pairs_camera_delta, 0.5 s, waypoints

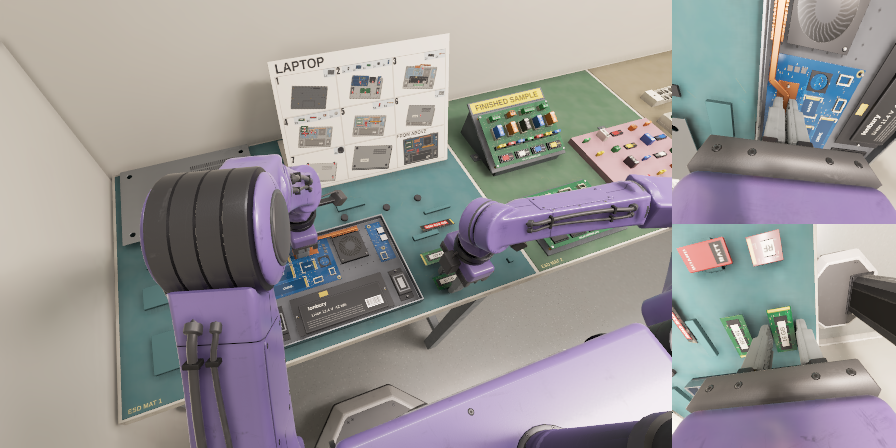R 243 114 757, -2 54 84, 34 80 -50, 35. L -75 55 776, -3 54 84, 32 80 -50, 7. Base. Camera 712, 2 -54 -84

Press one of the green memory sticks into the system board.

R: position x=+0 y=+0 z=+0 rotation rx=+0.0 ry=+0.3 rz=+0.4 grip=-11 | L: position x=+0 y=+0 z=+0 rotation rx=-0.1 ry=+0.1 rz=-0.1 grip=-7 | base forward=+0 left=+0 turn_left=+0.0
